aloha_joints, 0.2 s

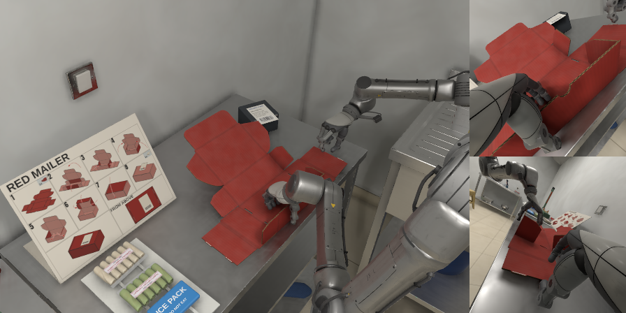R joints 19 52 -31 85 118 -56 -75, 551 -287 30, 2 43 -90, 32 85 42, 24, tips 15 23 122, 17 78 123, 7 47 80, -11 43 71. L joints 14 20 -49 109 5 -70 43, 516 37 19, -5 -10 -99, -95 30 2, 73, tips 11 -5 134, 25 -94 135, 6 -94 133, -11 -90 131. Torso joints 900. Base. Camera 68 854 1001, 48 -60 -64, -78 -62 1
[0.244, 0.342, -0.860, 1.898, 0.081, -1.225, 0.757, 0.70, 0.011, -0.005, 0.134, 0.025, -0.094, 0.135, 0.006, -0.094, 0.133, -0.011, -0.090, 0.131, 0.340, 0.909, -0.534, 1.479, 2.059, -0.982, -1.309, 0.23, 0.015, 0.023, 0.122, 0.017, 0.078, 0.123, 0.007, 0.047, 0.080, -0.011, 0.043, 0.071, 0.900, 0.000, 0.000, 0.000]

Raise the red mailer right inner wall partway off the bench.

[0.249, 0.340, -0.860, 1.887, 0.102, -1.229, 0.753, 0.70, 0.011, -0.005, 0.134, 0.025, -0.094, 0.135, 0.007, -0.095, 0.135, -0.011, -0.090, 0.131, 0.338, 0.877, -0.541, 1.446, 2.040, -0.977, -1.334, 0.23, 0.015, 0.023, 0.122, 0.017, 0.078, 0.124, 0.007, 0.047, 0.080, -0.011, 0.044, 0.072, 0.900, 0.000, 0.000, 0.000]
